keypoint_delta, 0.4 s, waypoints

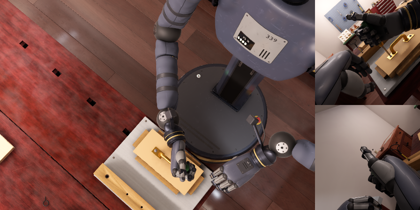R 140 1039 77, 81 -17 -56, -58 -12 -81, 0, tips 68 94 79, 22 38 69, 6 33 56, -12 32 49, -27 33 46. L 200 1121 94, -33 93 -19, 81 38 46, 20, tips 15 -29 125, 21 -64 125, 4 -64 125, -12 -65 122, -28 -67 110. Base. Camera 1197, 1 96 27, 100 -1 0

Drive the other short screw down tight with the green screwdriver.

R499509502493496489491496490t496502501i500502494m499506498r500503498l499503498 L499501499500499500500499500 B500500500
